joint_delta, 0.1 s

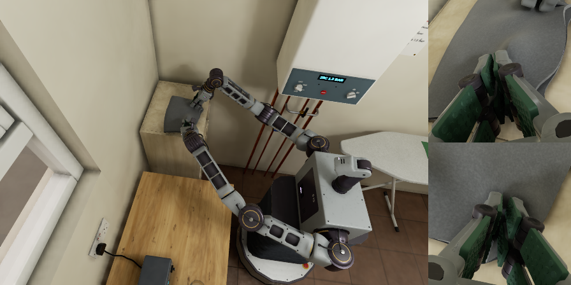R joints 71 45 -28 75 -125 103 5, 720 -465 1052, 45 4 -89, 6 -100 -1, 8. L joints 87 -13 -60 39 -93 48 -27, 746 -303 1057, 34 -81 -47, -92 -38 -1, 2. Torso joints 203. Camera 582 482 2050, 0 -57 -82, -99 -12 8

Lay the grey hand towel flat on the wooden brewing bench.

R497500499500500499500498 L508495502489502507500503
